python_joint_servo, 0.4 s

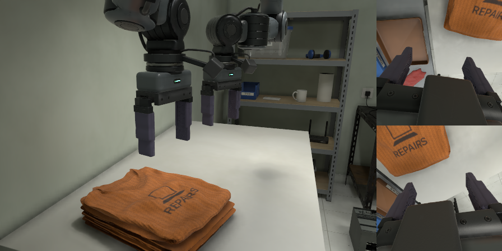R joints 3 30 -95 121 47 -91 64, 84 -49 281, 0 0 -100, -29 -96 0, 93. L joints -41 43 -24 134 -46 -73 85, 90 207 292, 0 0 -100, -11 -99 0, 94. Torso joints 781. Base. Camera -181 644 459, 44 -86 -26, -89 -46 1
right.servo_j([0.051, 0.529, -1.656, 2.118, 0.817, -1.587, 1.124])
right.gripper.move(0.093)
left.servo_j([-0.708, 0.753, -0.426, 2.331, -0.795, -1.279, 1.484])
left.gripper.move(0.094)
torso.move(0.781)
base.move(0.000, 0.000, 0.000)

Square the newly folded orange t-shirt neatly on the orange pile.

finish()
